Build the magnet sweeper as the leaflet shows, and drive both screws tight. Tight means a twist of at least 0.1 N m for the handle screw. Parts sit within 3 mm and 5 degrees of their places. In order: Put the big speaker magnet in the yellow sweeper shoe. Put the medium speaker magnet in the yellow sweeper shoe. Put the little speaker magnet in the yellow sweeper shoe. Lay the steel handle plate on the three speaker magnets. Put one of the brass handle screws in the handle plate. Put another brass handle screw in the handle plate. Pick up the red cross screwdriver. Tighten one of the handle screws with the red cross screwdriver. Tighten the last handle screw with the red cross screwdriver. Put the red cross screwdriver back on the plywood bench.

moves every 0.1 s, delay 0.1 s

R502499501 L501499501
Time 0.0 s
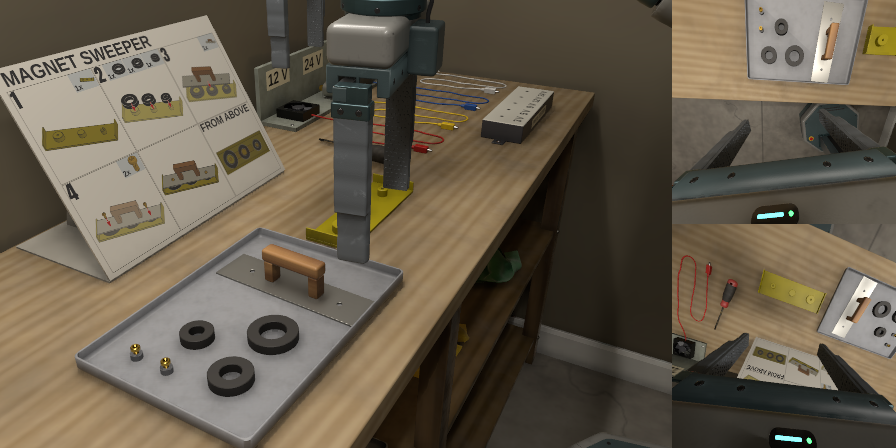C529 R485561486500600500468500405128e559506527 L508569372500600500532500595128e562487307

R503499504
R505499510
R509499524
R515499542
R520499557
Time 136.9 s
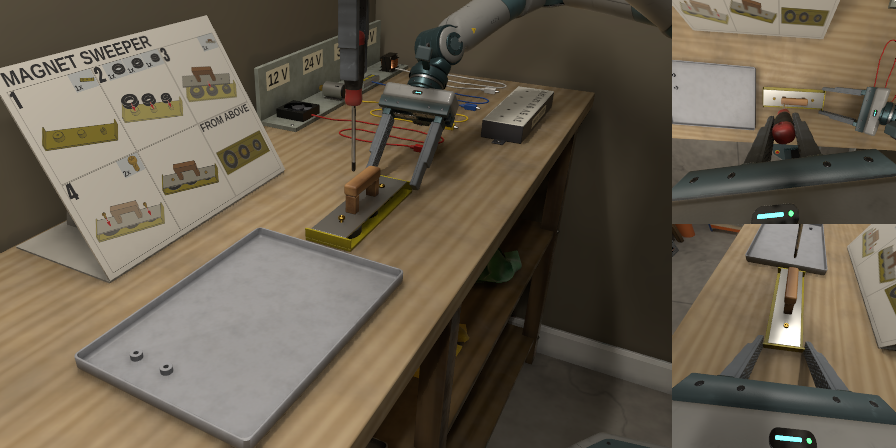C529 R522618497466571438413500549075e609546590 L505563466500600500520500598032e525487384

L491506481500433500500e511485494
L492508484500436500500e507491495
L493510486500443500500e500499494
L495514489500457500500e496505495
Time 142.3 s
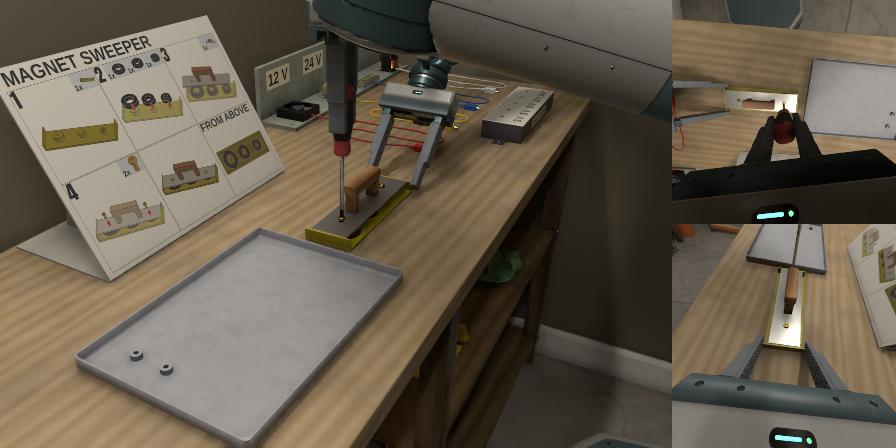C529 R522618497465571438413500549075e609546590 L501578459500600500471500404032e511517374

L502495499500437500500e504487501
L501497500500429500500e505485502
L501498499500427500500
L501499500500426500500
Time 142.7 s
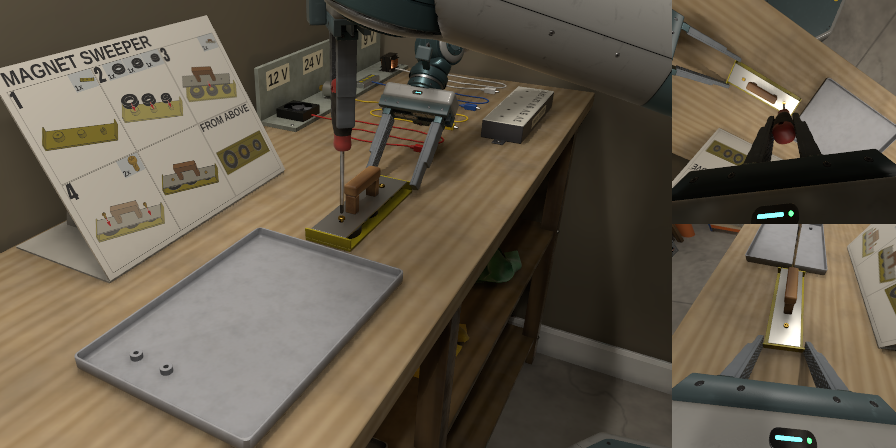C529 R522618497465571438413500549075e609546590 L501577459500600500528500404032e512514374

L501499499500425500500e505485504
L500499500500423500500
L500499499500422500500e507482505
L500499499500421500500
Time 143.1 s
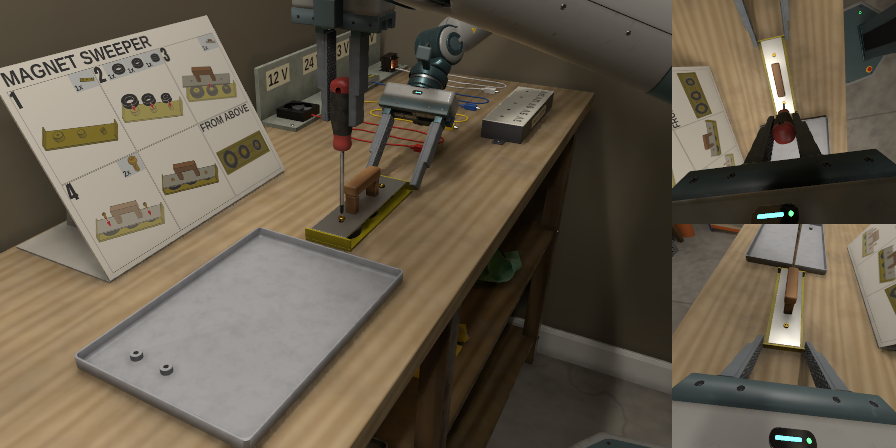C529 R522618497465571438413500549075e609546590 L501577459500600500590500457032e514509375

L500499499500421500500e508481505
L500499499500421500500
L500499499500421500500e509480506
L500499498500422500500
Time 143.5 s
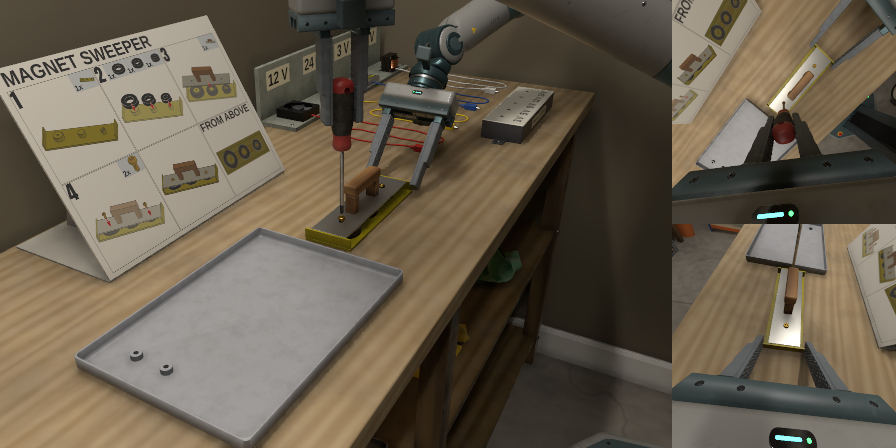C529 R522618497466571438413500549075e609546590 L501577459500600500590500543032e517503376

L500498499500422500500e510480507
L500499498500421500500
L500498498500421500500e512478508
L500499498500421500500
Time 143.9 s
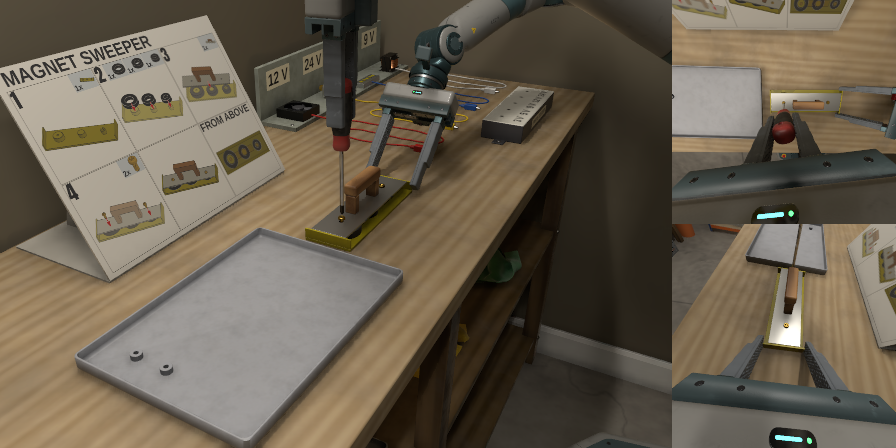C529 R522618497466571438413500549075e609546590 L501577459500600500524500597032e520496377

L501499498500421500500e515477510
L501499498500421500500
L501498498500421501500e517476513
L501498498500422501500
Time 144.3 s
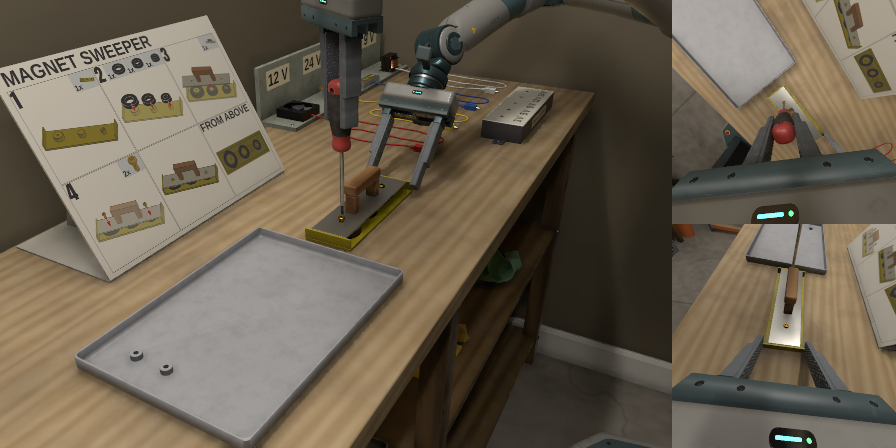C529 R522618497466571438413500549075e609546590 L501577459501600500439501580032e525488380

L501500498500439501500e514481513
L501503498500463500500
L500505498
L500506498
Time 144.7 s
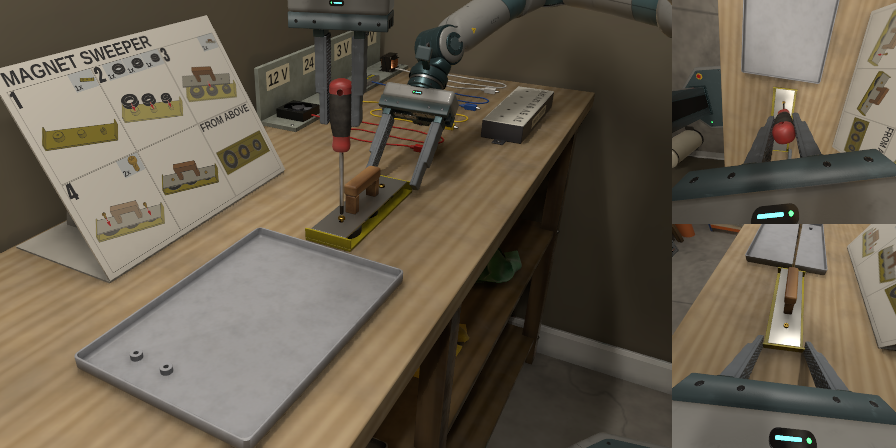C529 R522618497466571438413500549075e609546590 L501577459500600500402500520032e530481383

hold
L501502499
hold
hold
L501501499501525500500
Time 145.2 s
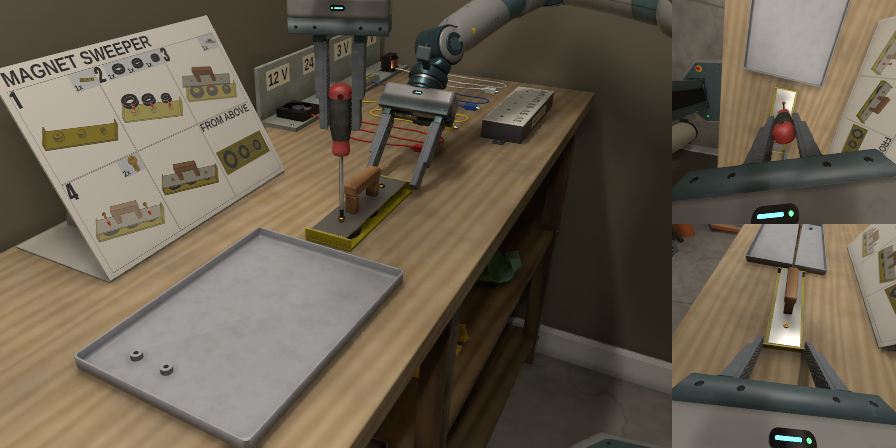C529 R522618497466571438413500549075e609546590 L501579459500600500401500515032e530481384

L501502499501550500500e486519492
L501502499501569500500
L501502499501576499500
L501502500501579499500e480530490
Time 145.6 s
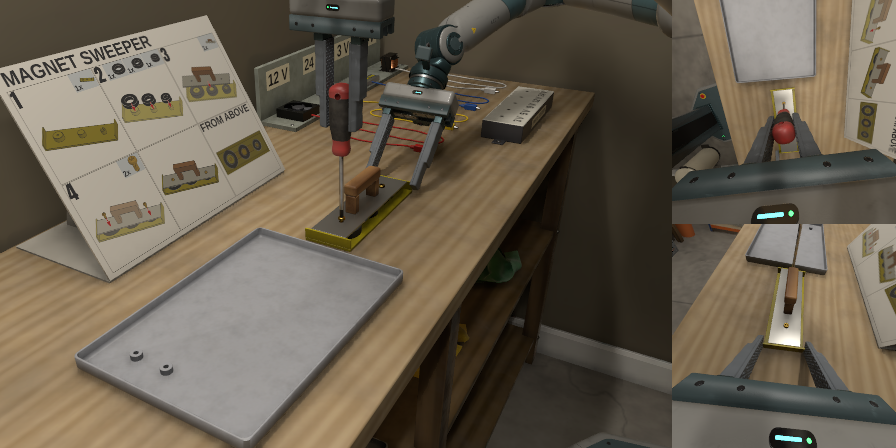C529 R522618497465571438413500549075e609546590 L501579459500600500416500554032e527485382

L501502500500580499500
L501502500500580499500e483528493
L501502499501580499500
L501502499501580499500e485528493
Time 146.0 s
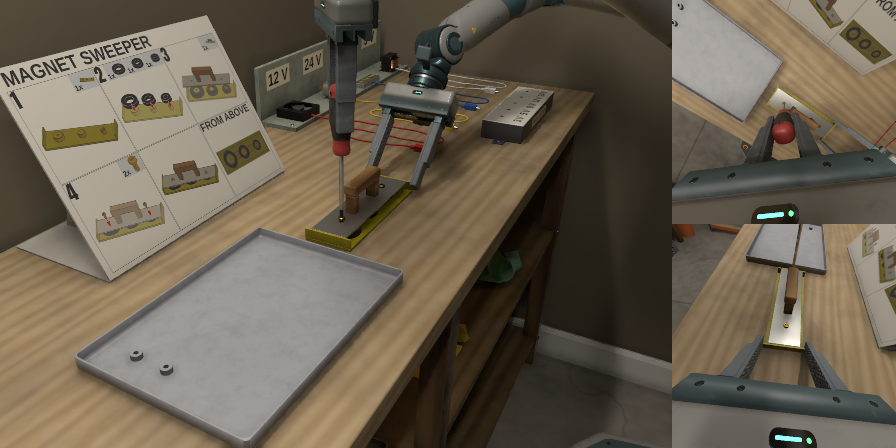C529 R522618497465571438413500549075e609546590 L501579459500600499488501599032e521493379

L501502499501580499500
L501502499500580499500e488525496
L502502499500580499500
L502502498500581500500e490523497
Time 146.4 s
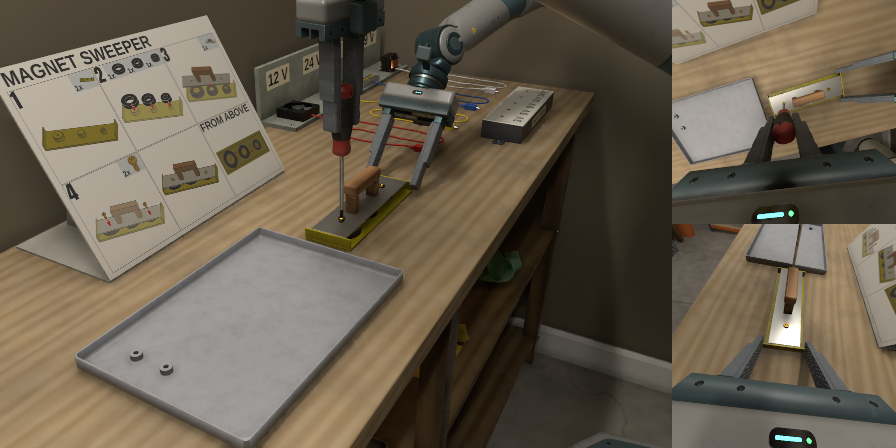C529 R522618497465571438413500549075e609546590 L501579459500600499570501572032e517501377

L502502498501581500500
L501502498501579499500e492520497
L501502498500578499500
L501502498500577499500
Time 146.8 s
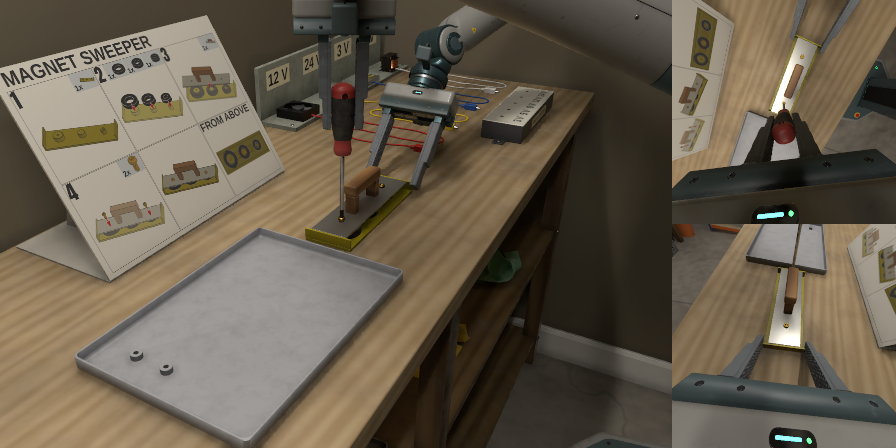C529 R522618497465571438413500549075e609546590 L501579459499600499600501490032e515507375

L501502498500577500500e492522499
L501502497501576500500
L500502498501576500500e494518498
L500502498501576499500
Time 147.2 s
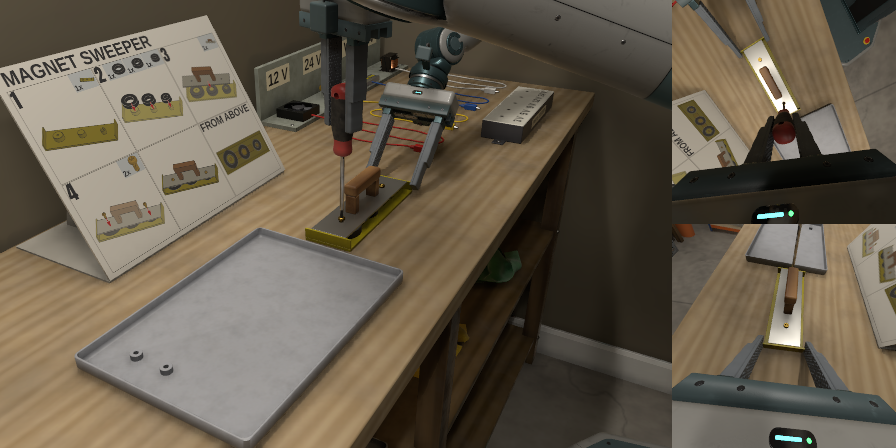C529 R522618497465571438413500549075e609546590 L501579459499600499558500418032e512513375

L500502498500576500500e495516500
L500499498500561500500
L500495498501536500500
L500492499501501500500
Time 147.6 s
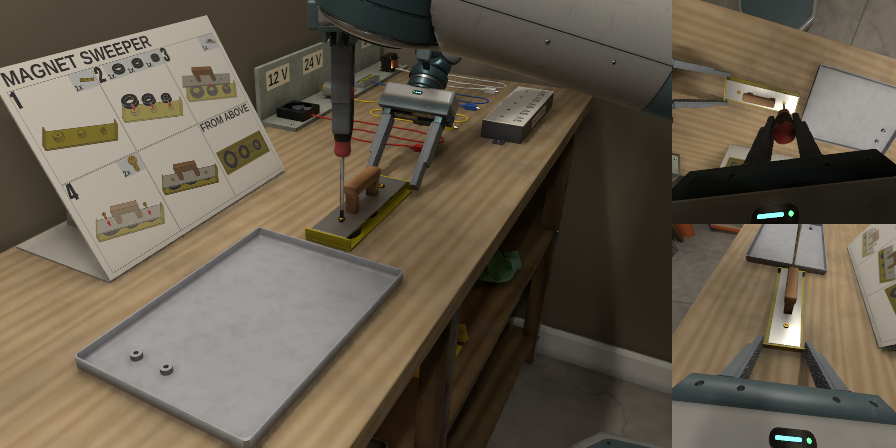C529 R522618497465571438413500549075e609546590 L501579459500600500481500402032e511517374

L501491499501467500500e503490501
L501494499500443500500e504486503
L501496499500431500500e505485503
L501498500500427500500e505485504
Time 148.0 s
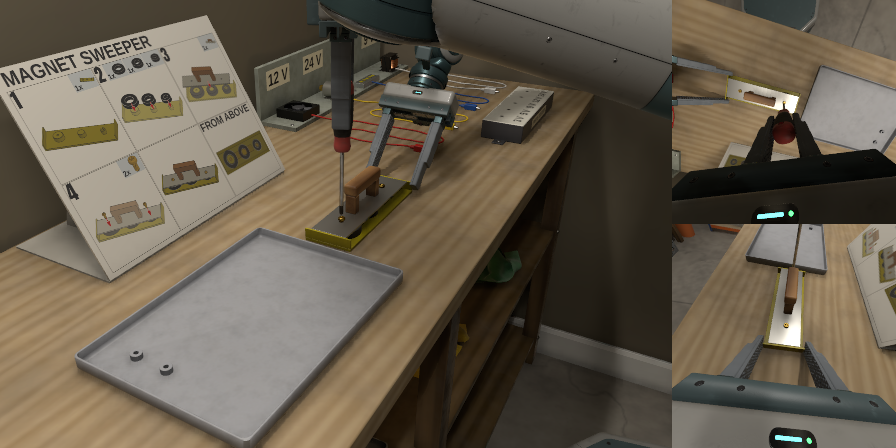C529 R522618497465571438413500549075e609546590 L501577459500600500500500400032e512515374

L501498500500424500500
L501499500500423500500
L501499500500422500500e506484504
L501499499500421500500
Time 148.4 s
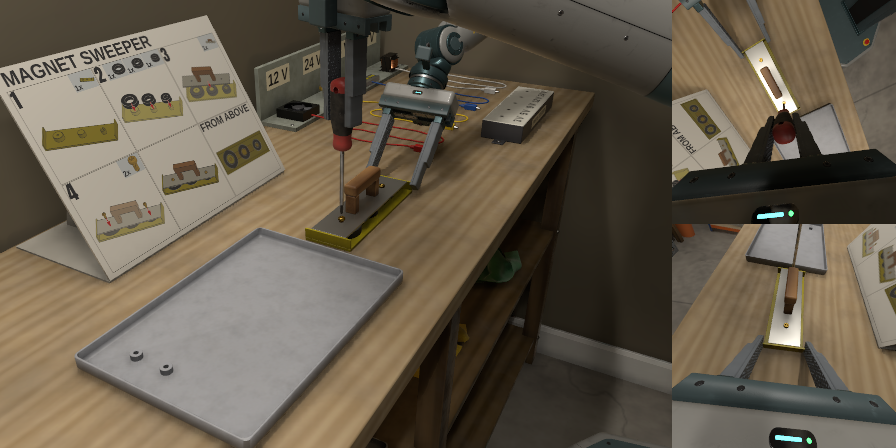C529 R522618497465571438413500549075e609546590 L501577459500600500574500433032e513510375

L500499499500421500500e507482504
L500499499500421500500
L499499499500421500500e508482505
L500499499500421500500
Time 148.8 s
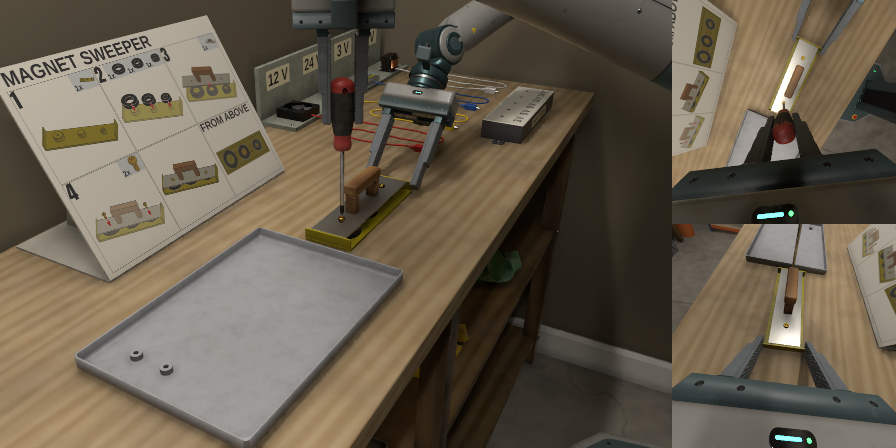C529 R522618497466571438413500549075e609546590 L501577459500600499599500515032e516504376

L500499498500421500500e510480506
L500499499500422500500
L500499498500422500500e511479507
L500499498500421500500
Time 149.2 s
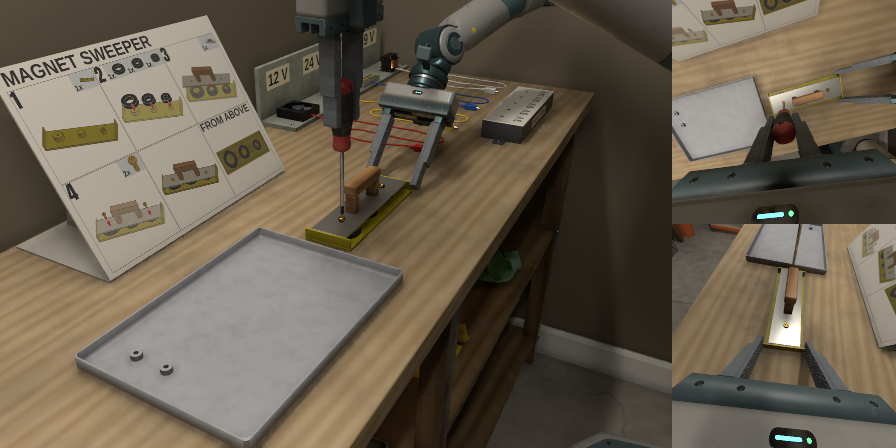C529 R522618497466571438413500549075e609546590 L501577459500600499550500586032e519498377

L500499498500421501500e513478508
L501499498500421501500
L501498498500421501500e516476511
L501498498500421500500
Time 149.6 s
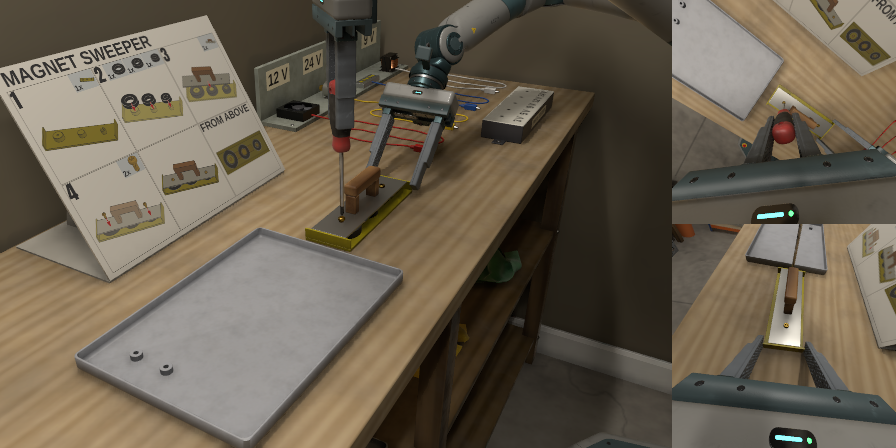C529 R522618497466571438413500549075e609546590 L501577459501600499465501594032e523490379

L501499498501421500500e519475515
L500500498501433500500
L500502498500456501500
L501503498
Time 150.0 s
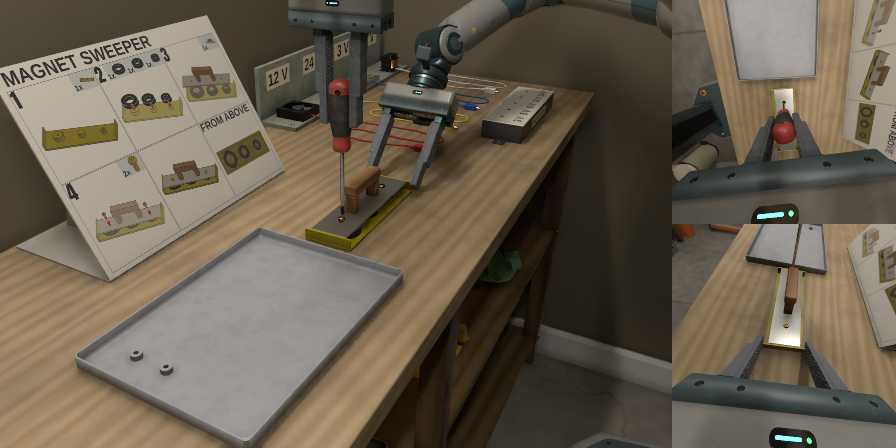C529 R522618497466571438413500549075e609546590 L501577459501600500404501527032e530481384

L501505498500492500500
L501505498
hold
hold
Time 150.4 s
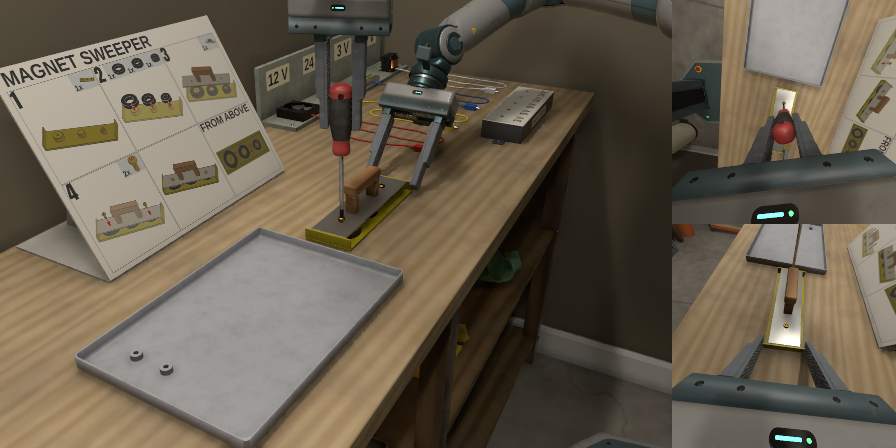C529 R522618497466571438413500549075e609546590 L501579459500600500401500515032e530481384

hold
L501502499500525500500
L501502500500550500500e478529487
L501502500501569500500
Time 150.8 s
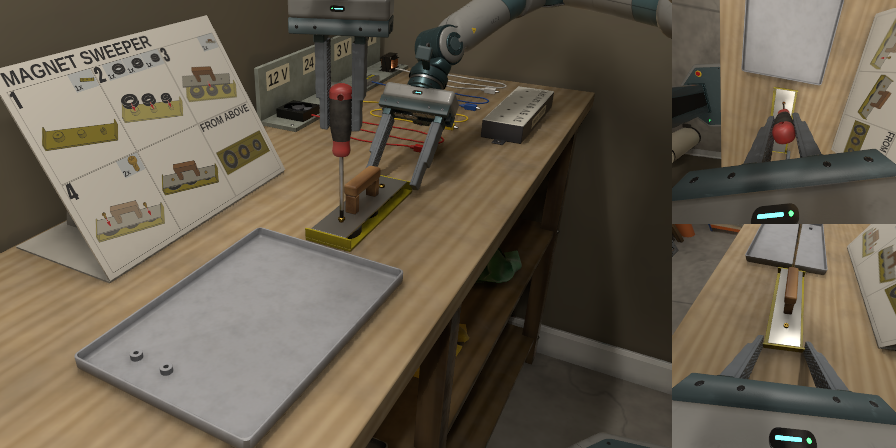C529 R522618497465571438413500549075e609546590 L501579459500600500404500528032e530481384

L500502499501576499500
L500502499501579498500e478534487
L500502499501580499500
L501502499501580499500
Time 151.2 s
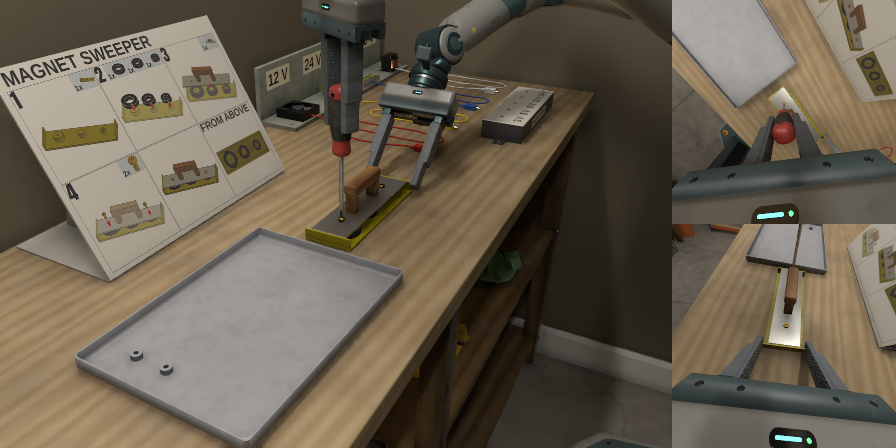C529 R522618497465571438413500549075e609546590 L501579459500600499456500590032e523491379

L501502499500580499500e485528494
L501502499500580499500
L501502499500580499500e488524497
L501502499500580499500
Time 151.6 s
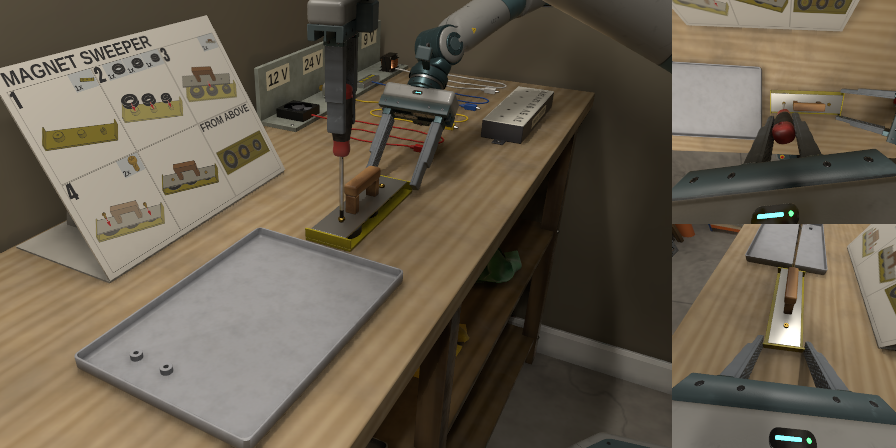C529 R522618497465571438413500549075e609546590 L501579459500600499542501591032e518499377

L502502499500581499500e490523498
L502502499500581500500
L502502498501580500500e491522498
L501502498501579499500
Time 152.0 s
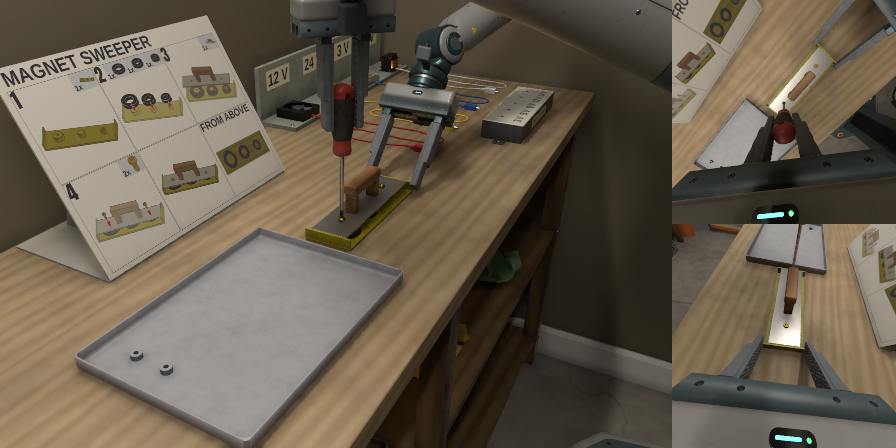C529 R522618497465571438413500549075e609546590 L501579459499600499599501513032e514507376

L501502498500578499500e492521498
L501502498500577499500
L501502498500577500500e494518499
L501502498501577500500
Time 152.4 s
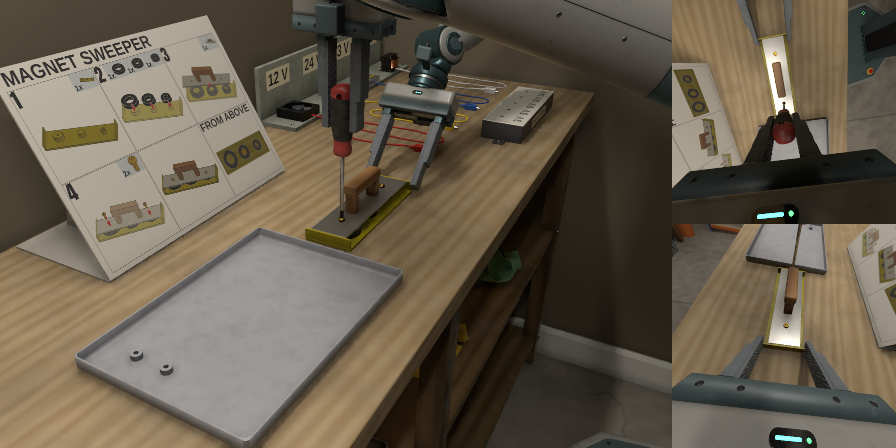C529 R522618497465571438413500549075e609546590 L501579459499600499574500433032e512513375

L500502498501576499500
L500502498500576499500e495517499
L500502498500576499500
L500499498501561500500
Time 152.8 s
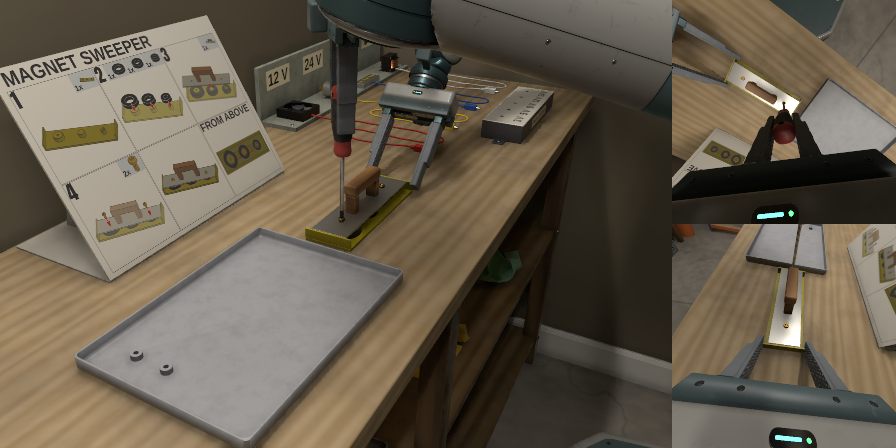C529 R522618497465571438413500549075e609546590 L501579459500600500509500400032e511517375

L501495498501536500500
L501492499501500500500
L501491499500467500500e503490502
L501494499500443500500e504486502
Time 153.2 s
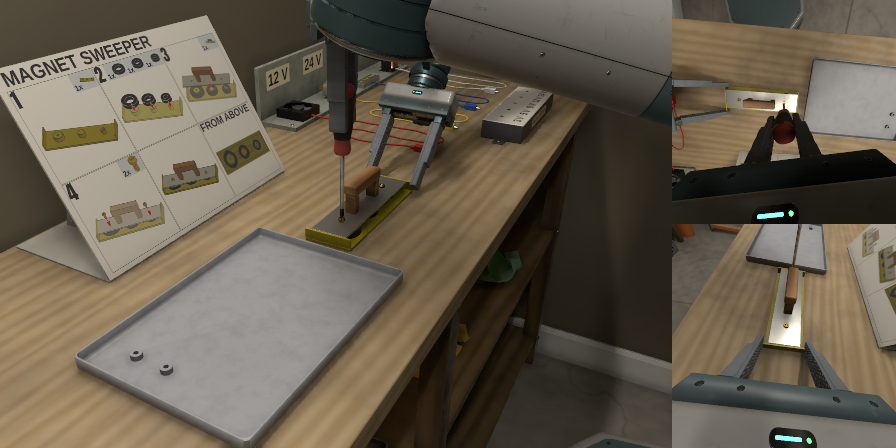C529 R522618497466571438413500549075e609546590 L501578459500600500476500403032e511519374

L501497499500432500500e504486502
L501498500500427500500
L501499500500426500500e504487504
L500499500500425500500
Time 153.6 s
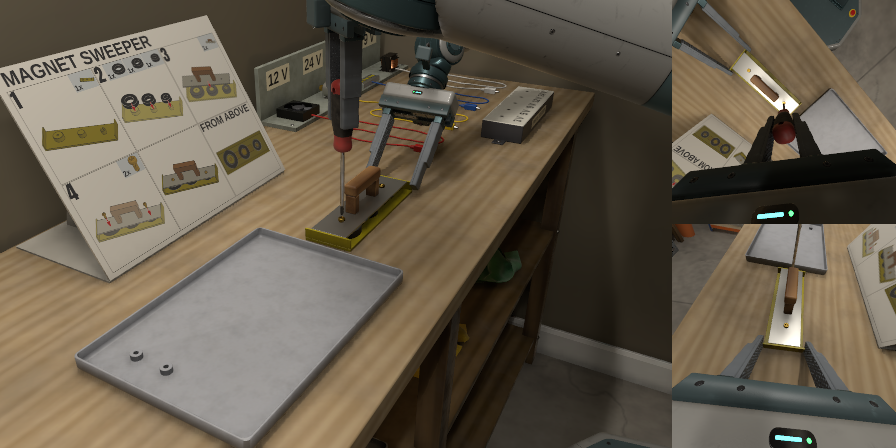C529 R522618497466571438413500549075e609546590 L501577459500600500549500413032e512514374

L500499499500424500500e506484503
L500499499500423500500
L500498499500422500500e507482504
L500499499500421500500
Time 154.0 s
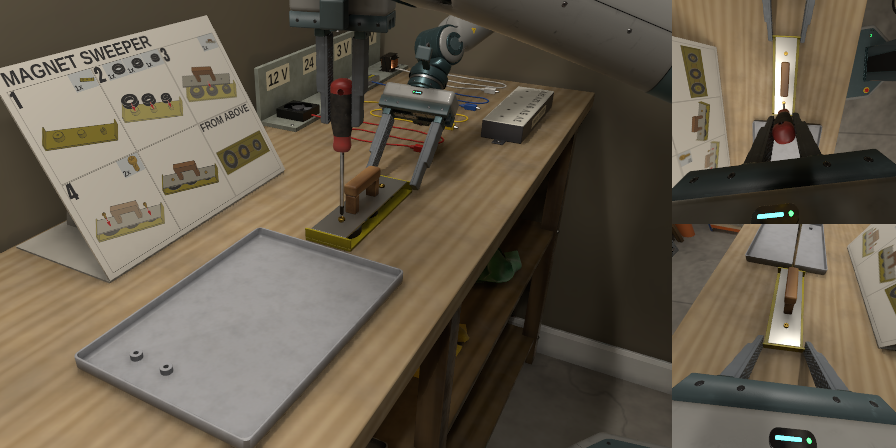C529 R522618497466571438413500549075e609546590 L501577459500600500598500480032e514509375

L500499499500421500500e508481505
L500499499500421500500
L500499499500421500500
L500498498500421500500e509481506
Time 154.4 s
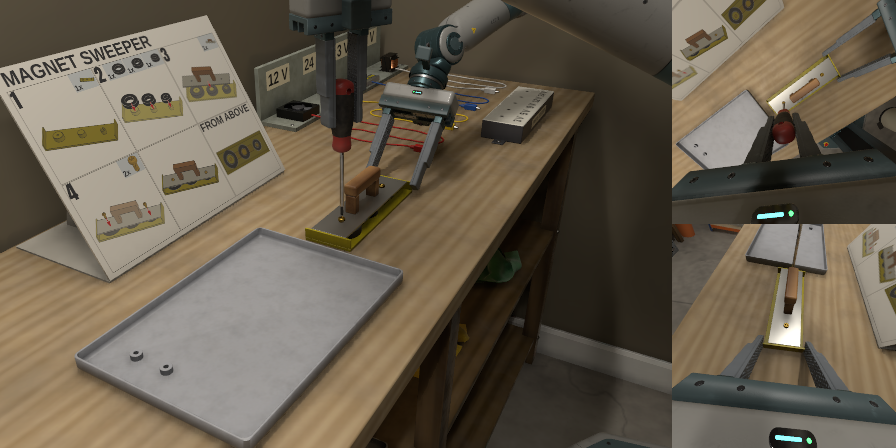C529 R522618497466571438413500549075e609546590 L501577459500600499570500572032e517502376

L501499498500421500500
L501498498500421500500e511478507
L501499498500421500500
L500499498500421500500e513477509
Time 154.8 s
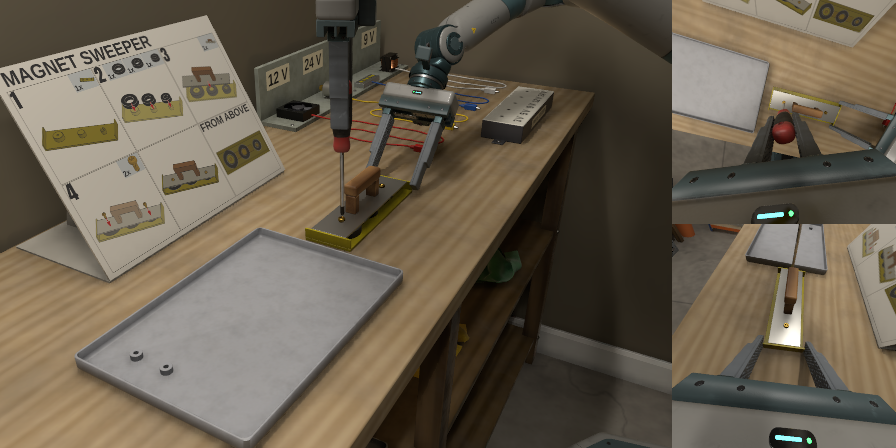C529 R522618497466571438413500549075e609546590 L501577459501600500488501599032e521494378

L500499498500422500500
L500498498500422501500
L501499498500421501500e517476513
L501500498500430501500
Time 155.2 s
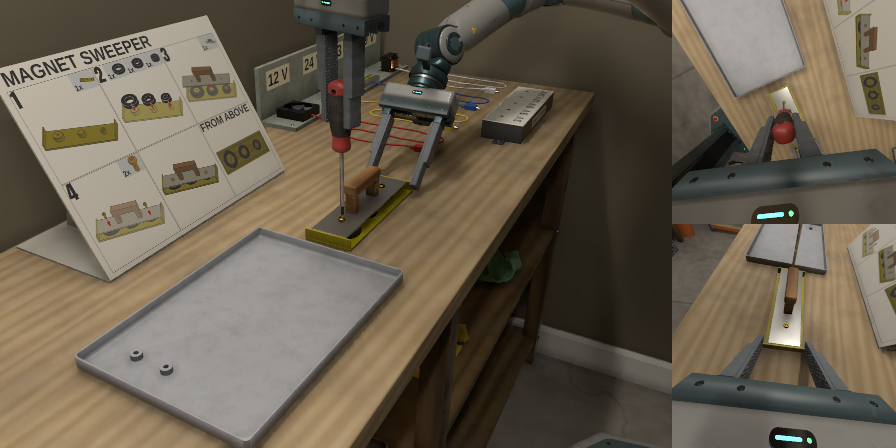C529 R522618497466571438413500549075e609546590 L501577459501600500422501563032e524489379

L501501498500453500500
L501503498
L501505499500491500500
L501505498
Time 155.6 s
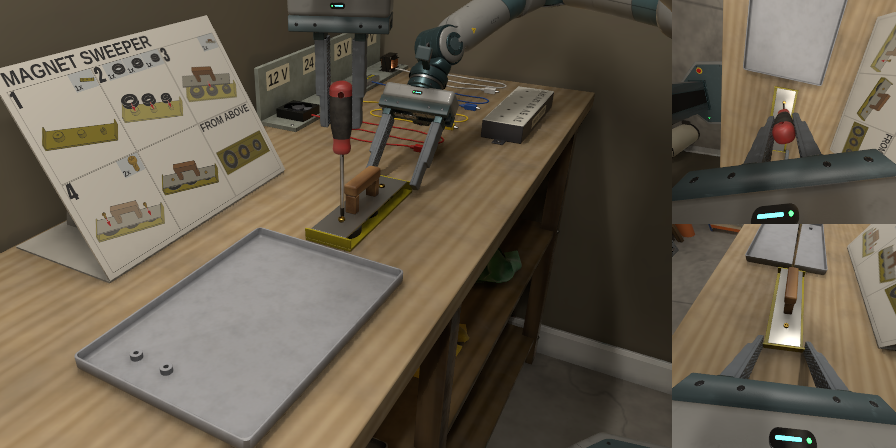C529 R522618497466571438413500549075e609546590 L501579459501600500401501516032e528483383

L501503499
hold
hold
L501502499501525500500e492511497
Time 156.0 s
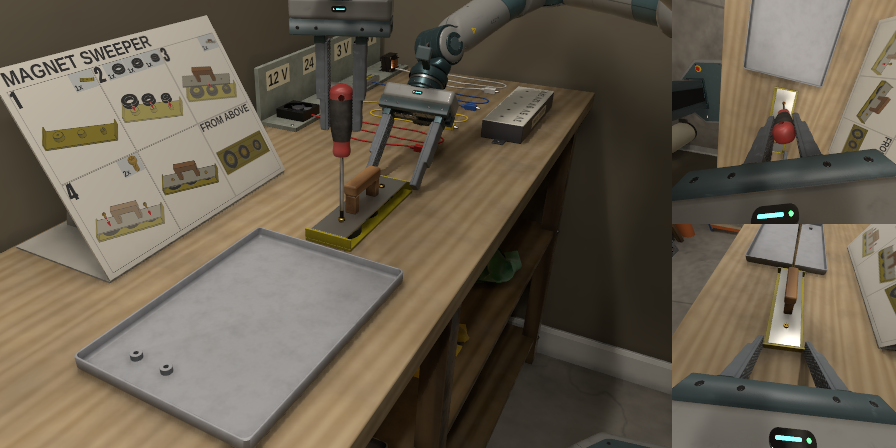C529 R522618497466571438413500549075e609546590 L501579459500600500401500515032e528483383

L501502499501550500500
L500502499501569499500e481526489
L500502499501576499500
L500502499500579499500
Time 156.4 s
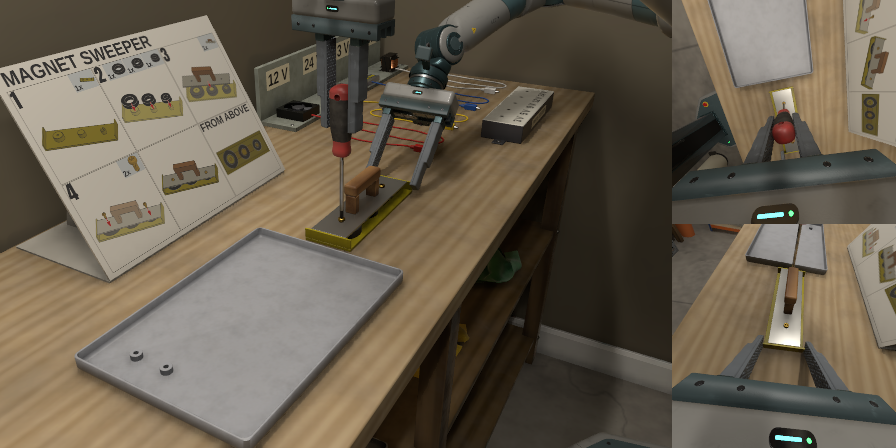C529 R522618497466571438413500549075e609546590 L501579459500600499422500562032e526487381

L501502500501580499500e482530492
L501502500500580499500
L501502499500580499500e486527495
L501502499500581499500
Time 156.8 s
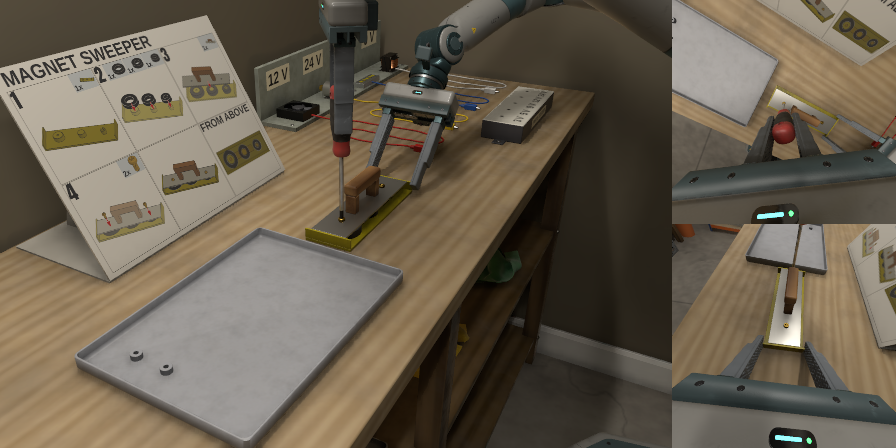C529 R522618497466571438413500549075e609546590 L501579459500600499499501600032e520495378

L501502499501581499500e487526495
L501502499501580499500
L501502499501580499500e489524498
L502502499500580500500
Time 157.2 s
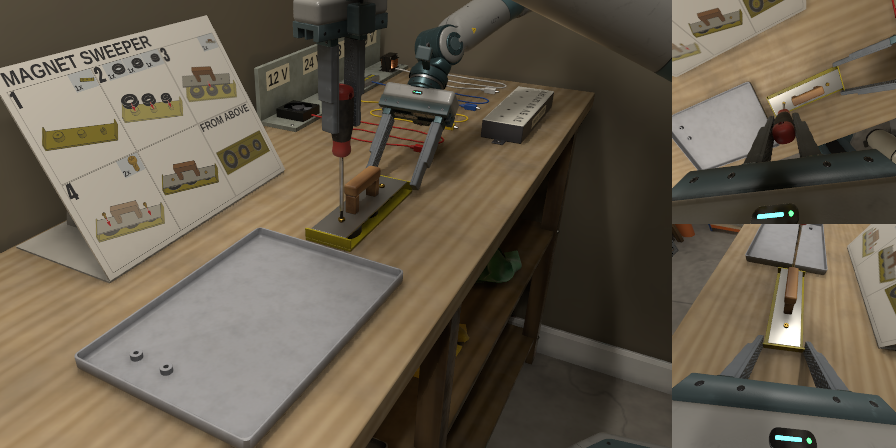C529 R522618497466571438413500549075e609546590 L501579459500600499577501563032e517502376

L502502499500580500500e491522498
L502502498501579500500
L501502498501578499500e492521497
L501502498501577499500
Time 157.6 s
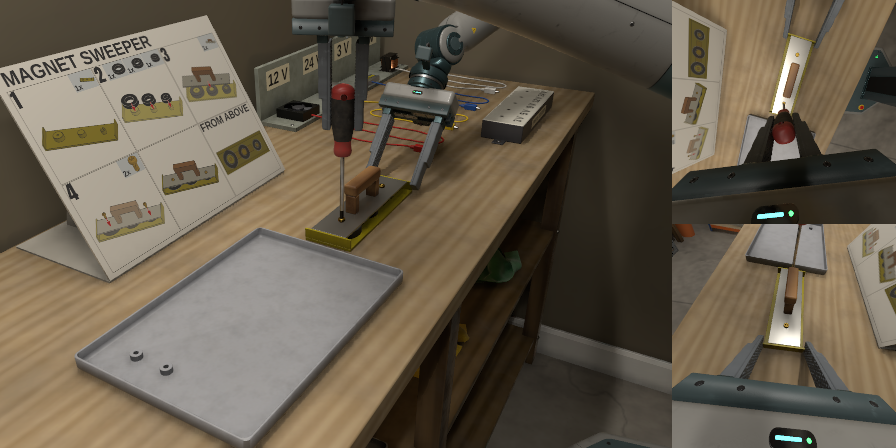C529 R522618497465571438413500549075e609546590 L501579459499600499598501480032e514508375

L501502498500577499500e494519499
L501502498500577500500
L501502498500577500500e494519499
L500502498501577499500
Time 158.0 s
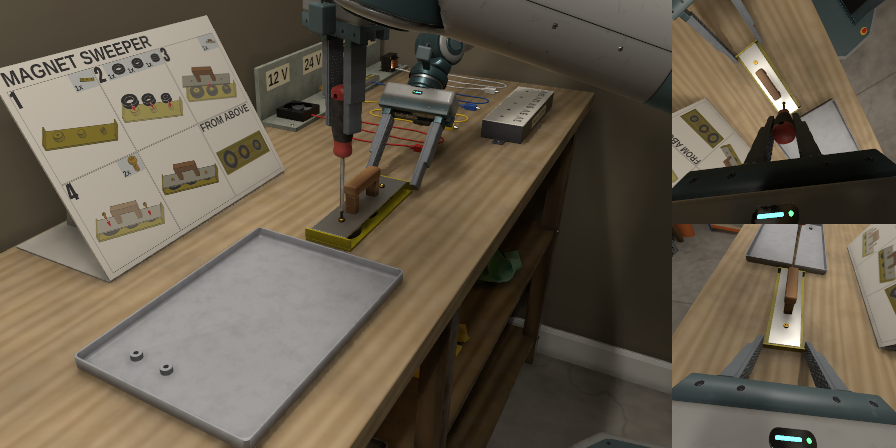C529 R522618497465571438413500549075e609546590 L501579459499600500540500408032e512515375

L500502498500576499500e495517500
L500499498501560499500
L501495498
L501493499501501500500
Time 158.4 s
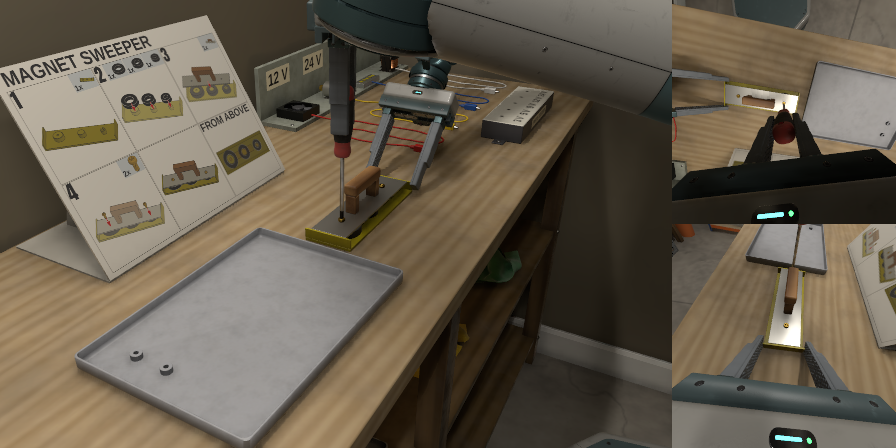C529 R522618497466571438413500549075e609546590 L501579459500600500475500403032e511518374

L501492499500467500500e502492502
L501494499500443500500e503488503
L501496500500431500500e504485503
L501498500500427500500e505485503
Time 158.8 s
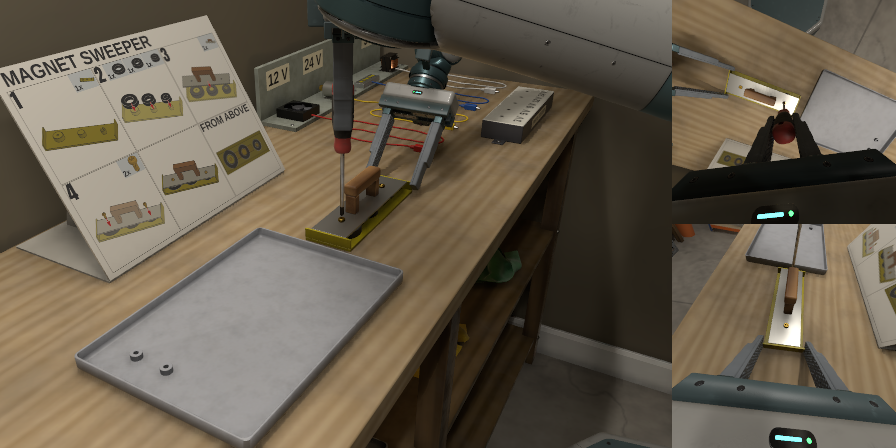C529 R522618497466571438413500549075e609546590 L501577459500600500510500400032e511517374

L501498500500426500500
L500498500500425500500e505486503
L500499499500424500500
L500499499500423500500e506483504
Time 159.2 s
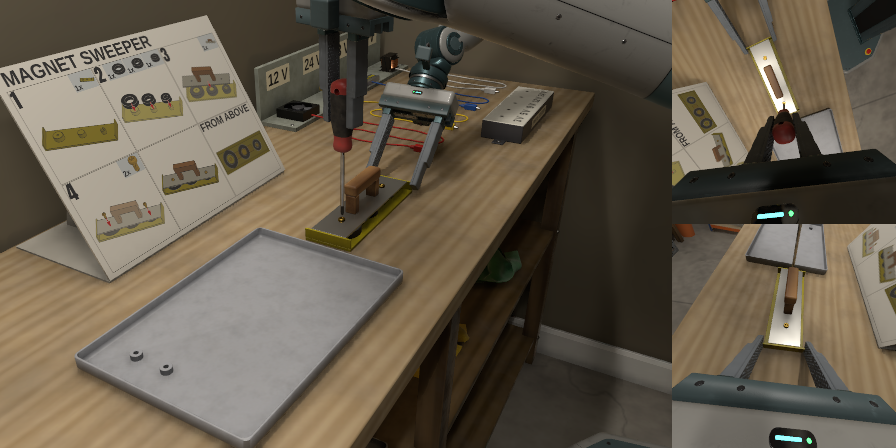C529 R522618497466571438413500549075e609546590 L501577459500600500580500440032e513512375

L501499499500422500500
L500499499500421500500e507482505
L500499499500421500500
L500499498500421500500e508482505
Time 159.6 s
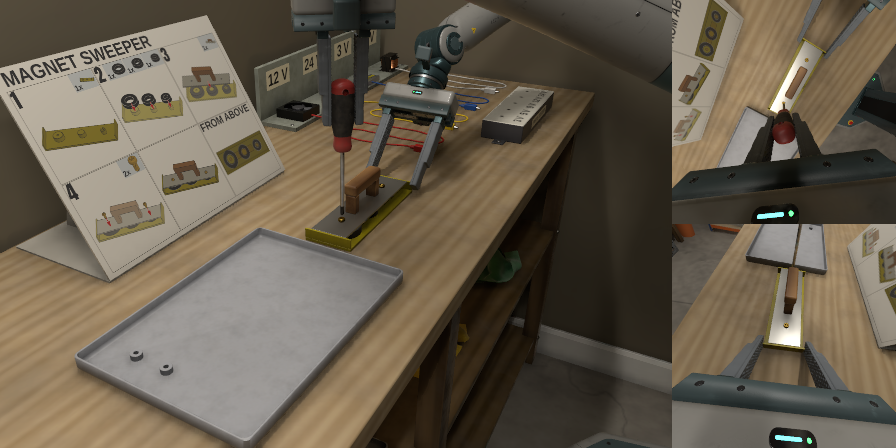C529 R522618497466571438413500549075e609546590 L501577459500600500597500524032e515506375

L500499498500421500500
L500499498500421500500e510480506
L500499499500421500500
L500499499500421500500e512478507
